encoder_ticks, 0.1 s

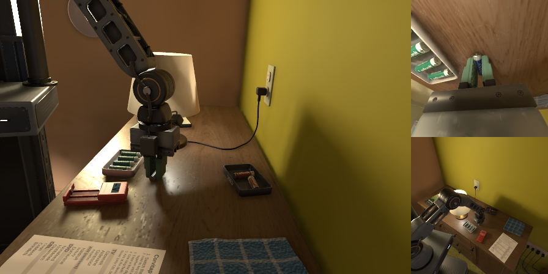R joints -61 57 87 0 36 -88, 303 448 18, 0 0 -100, 50 86 0, 13. Torso joints 455. Camera 851 362 299, -88 33 -34, 33 94 5
1348,2701,3035,2047,2455,1044,13,455

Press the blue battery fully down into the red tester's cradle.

1348,2695,3037,2047,2458,1045,0,455
